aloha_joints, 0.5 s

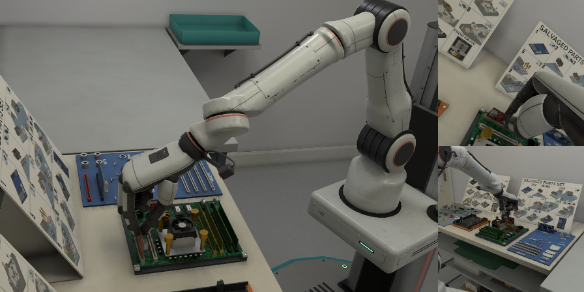R joints 4 17 101 -39 27 38, 739 -82 69, 10 -3 -99, 91 -40 11, 0, tips 20 58 176, 23 75 178, 9 62 97, -14 57 87, -30 56 78. Torso joints 356. Base. Camera 1210 690 791, -56 -66 -49, -80 60 11
[0.078, 0.298, 1.762, -0.689, 0.474, 0.661, 0.00, 0.020, 0.058, 0.176, 0.023, 0.075, 0.178, 0.009, 0.062, 0.097, -0.014, 0.057, 0.087, -0.030, 0.056, 0.078, 0.356, 0.000, 0.000, 0.000]

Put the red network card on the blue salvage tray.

[0.079, 0.268, 1.729, -0.639, 0.532, 0.571, 0.00, 0.025, 0.092, 0.160, 0.030, 0.042, 0.161, 0.009, 0.062, 0.091, -0.014, 0.058, 0.081, -0.030, 0.058, 0.073, 0.357, 0.000, 0.000, 0.000]
